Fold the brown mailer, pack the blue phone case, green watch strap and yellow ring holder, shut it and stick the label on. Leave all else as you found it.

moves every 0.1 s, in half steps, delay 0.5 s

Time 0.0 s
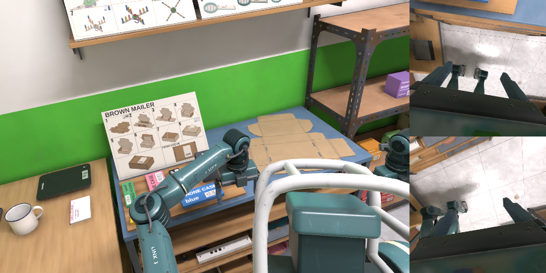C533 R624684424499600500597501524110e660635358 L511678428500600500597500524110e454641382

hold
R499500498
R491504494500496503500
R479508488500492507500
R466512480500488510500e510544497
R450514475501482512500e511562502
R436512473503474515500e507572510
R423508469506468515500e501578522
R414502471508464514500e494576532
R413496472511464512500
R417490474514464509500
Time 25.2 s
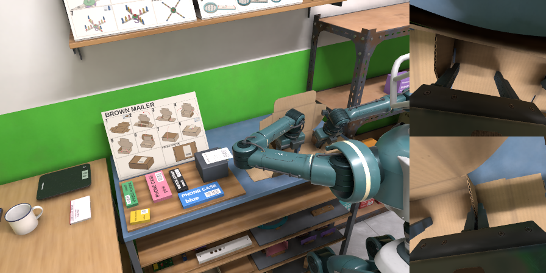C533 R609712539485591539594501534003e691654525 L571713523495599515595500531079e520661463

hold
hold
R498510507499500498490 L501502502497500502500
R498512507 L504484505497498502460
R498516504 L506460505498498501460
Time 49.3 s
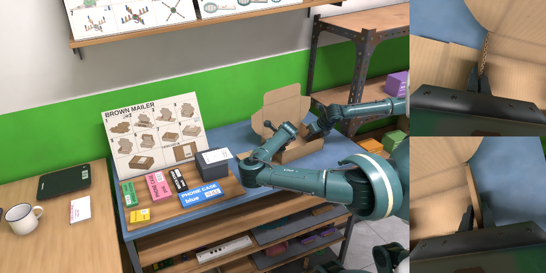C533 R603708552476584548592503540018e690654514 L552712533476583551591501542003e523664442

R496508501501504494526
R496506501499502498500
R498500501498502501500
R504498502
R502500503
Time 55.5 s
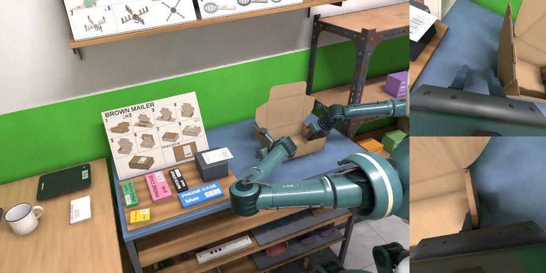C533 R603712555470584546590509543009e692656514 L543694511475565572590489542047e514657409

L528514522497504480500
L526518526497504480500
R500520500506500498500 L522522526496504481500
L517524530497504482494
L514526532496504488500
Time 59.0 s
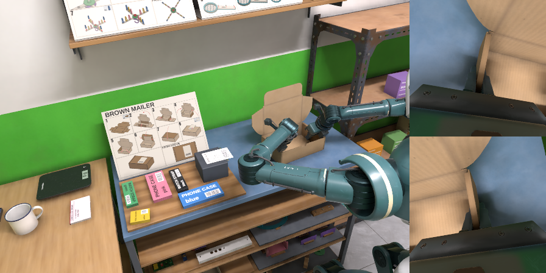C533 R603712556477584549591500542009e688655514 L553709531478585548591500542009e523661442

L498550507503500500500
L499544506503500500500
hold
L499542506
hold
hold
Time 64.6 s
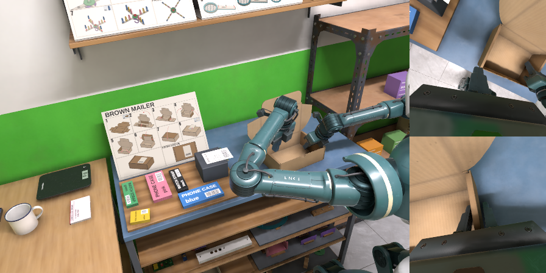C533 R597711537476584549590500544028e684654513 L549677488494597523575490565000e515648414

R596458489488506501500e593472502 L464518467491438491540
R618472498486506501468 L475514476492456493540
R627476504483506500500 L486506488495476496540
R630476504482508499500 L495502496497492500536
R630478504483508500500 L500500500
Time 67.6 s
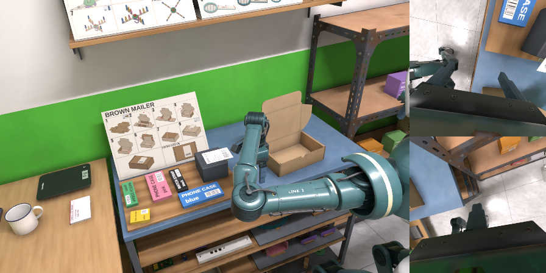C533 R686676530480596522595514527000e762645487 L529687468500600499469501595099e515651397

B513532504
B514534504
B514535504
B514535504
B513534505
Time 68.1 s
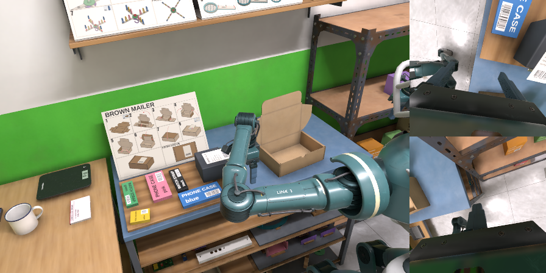C533 R676676531480596521595514527000e752645488 L519687468500600499468501595099e506651397

B513532504
B512529504
B510525503
B508521502
B506516502
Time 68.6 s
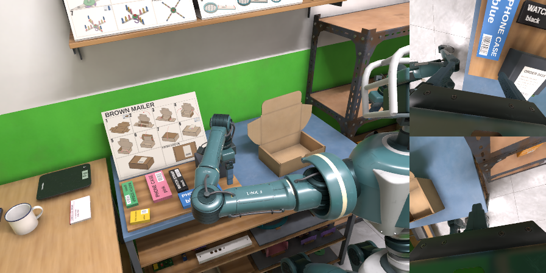C533 R652676534480596521595514529000e726645493 L496687469500600499466501594099e482651397

B504510502
hold
hold
hold
hold
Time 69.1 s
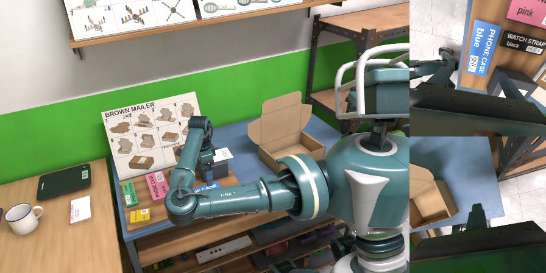C533 R636676536479596521594514530000e713645495 L481687468500600499465501594099e470651396

hold
L494520499500500500488
L490542500502502499500
L492562499
L497570500
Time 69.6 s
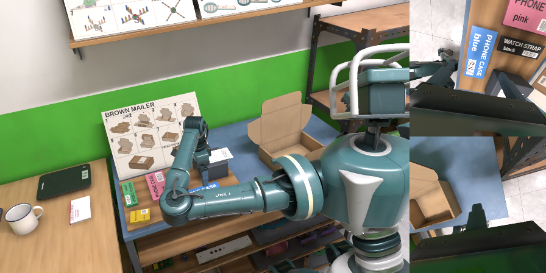C533 R634676536479596521594514530000e710645495 L479687468500600499465501594099e467651396

L500564500
L502552499
L502542499
L500536500
L500520500
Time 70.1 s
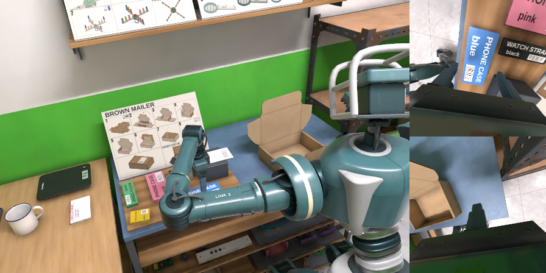C533 R633676536479596521594514530000e710645495 L477697468501600500466500594087e468652394

L500506500
hold
L500500500500500500482
hold
hold
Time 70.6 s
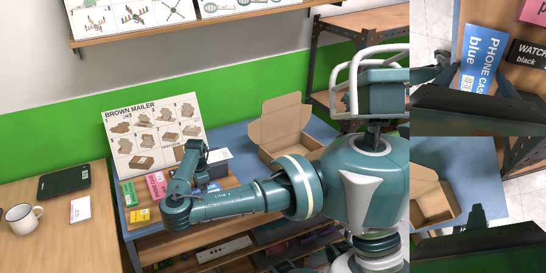C533 R633676536479596521594514530000e710645495 L477710468501600500466501594087e468653393

hold
hold
hold
L500476500
L498450501
L500422500
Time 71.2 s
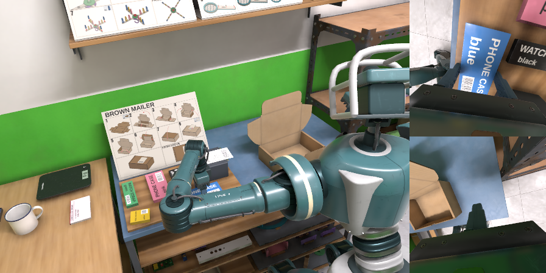C533 R633676536479596521594514530000e710645495 L477710468500600500466500594074e468653393

L504404502
L529404509498498501500
L557418518498496501500
L589454527
L611488530500496500500e498488571
L621504533e500486582
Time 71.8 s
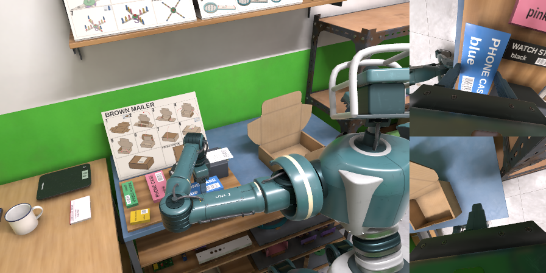C533 R633676536479596521594514530000e710645495 L477697468501600500466500594073e468652394

L621506533502496499500e507486591
L621508533500494497500
L621506533500494497500
L619506534
L614508533502496499500
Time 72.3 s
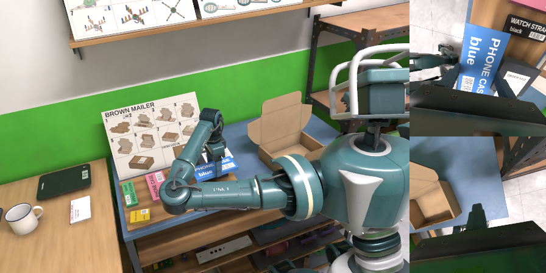C533 R633676536479596521594514530000e710646495 L495683473499600500463500593073e466650408

L590506526
L566504519500498500500
L537502510
hold
hold
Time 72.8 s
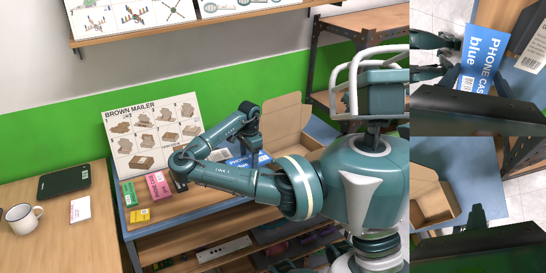C533 R633676536479596521594514530000e710646496 L528684483500600500459500591073e471647437

hold
L523502515
L552506531e537494550
L573508543500500500500e556488566
L585508549
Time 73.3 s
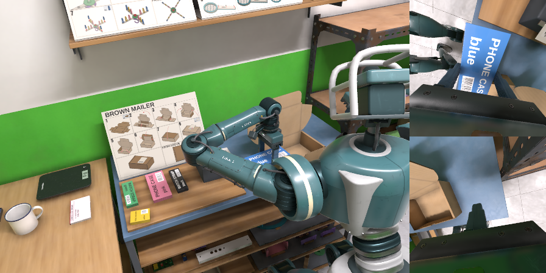C533 R633676536479596521594514530000e710646496 L544685487499600500458500591073e479645452

L589510554
L582514559
L567516568
L547520572
L531528569
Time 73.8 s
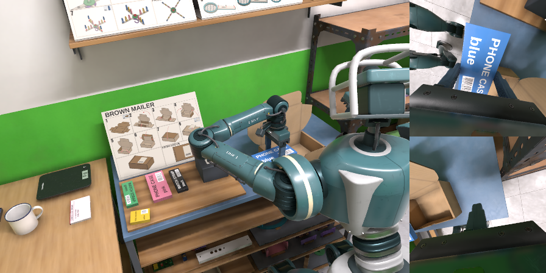C533 R633676536479596521594514530000e710645495 L556687495499600500457500591073e491644465

L522540561502502499500
L512554536
L503564510502500499500
L498566501
L499560498
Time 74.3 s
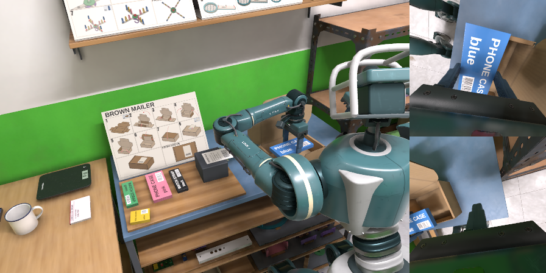C533 R633676536479596521594514530000e710645495 L573690510499600499457500590073e506645477

L499546498
L500530500
L500516500
L500504500500500500513
hold
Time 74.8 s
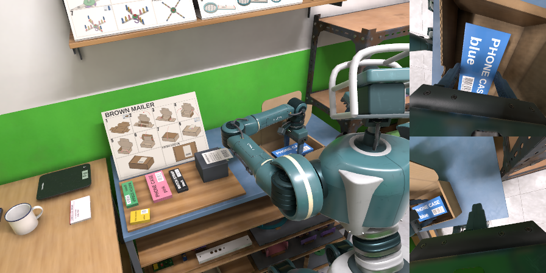C533 R633676536479596521594514530000e710645495 L576705519500600500458500591073e511652480

hold
L500500500
hold
hold
L500470500
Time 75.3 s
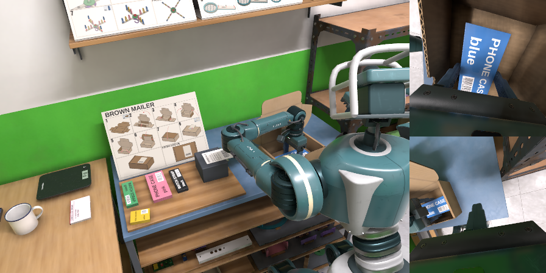C533 R633676536479596521594514530000e710645495 L576713518500600500458500591079e511656479

L500440500
L499418498
L495412489
L479422451
L458444412
L429464403
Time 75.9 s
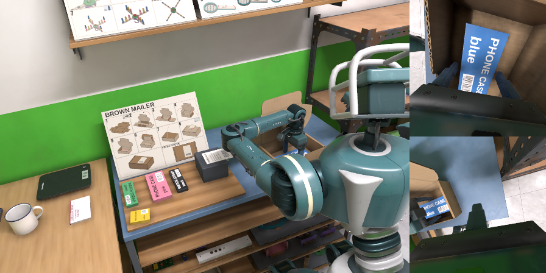C533 R633676536479596521594514530000e710645495 L576706518500600500458500591086e511653480

L406476415
L391484429498498501500
L384488439498494501483
L376492452500486500500e409504386
L372496464503476498500
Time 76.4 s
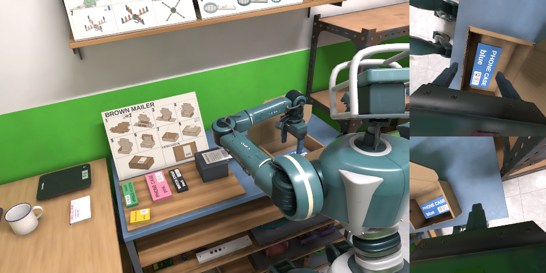C533 R633676536479596521594514530000e710645495 L570689505500600501458499591086e504645475

L370498478505468496500
L369502487506462498500
L369504490506458498500
L367502491506458498500
L365502492506458498500
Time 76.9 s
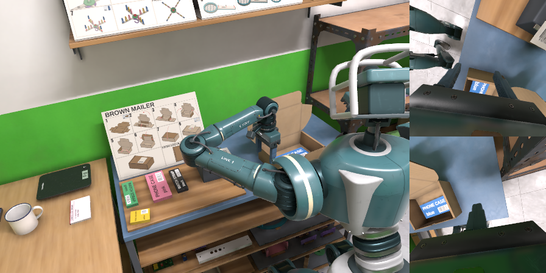C533 R633676536479596521594514530000e710645495 L538685488501600502451499587070e478645450

L367502491508458497500
L369502490509458499500
L367502491507458500500
L365502492509458499500
L368502492509458499500
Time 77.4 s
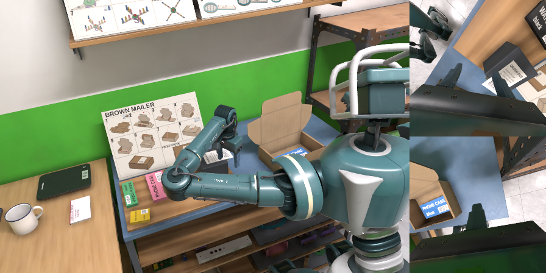C533 R633676536479596521594514530000e710645495 L502685484502600509423496563069e467650418

L368502492508458497500
L365502492506458498500
L365502492507458500500
L368500492509458499500
Re499500498 L366500494509458499500e496492532
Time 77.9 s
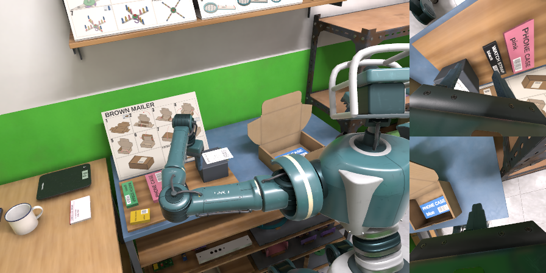C533 R633676536479596521594514530000e710645495 L465685481500598517404495527069e467652400

L369502494507460500500
L388498495507466500500
L417500499506474501500
L456500500503486500500
L487500502501496502500
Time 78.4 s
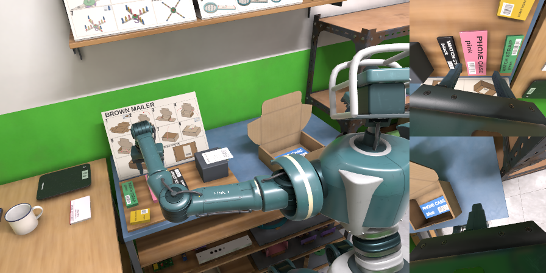C533 R633676536479596521594514530000e710645495 L429686478495597523401498487069e467652400

hold
hold
hold
L500500503
L498512501500500500488
